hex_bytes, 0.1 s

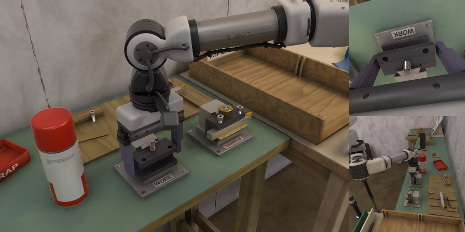R -48 416 497, 0 100 0, -80 0 -61, 97. Base. Camera 1267, -1 55 84, 100 2 0

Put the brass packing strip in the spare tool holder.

7FF80177B8008008001E8800800800
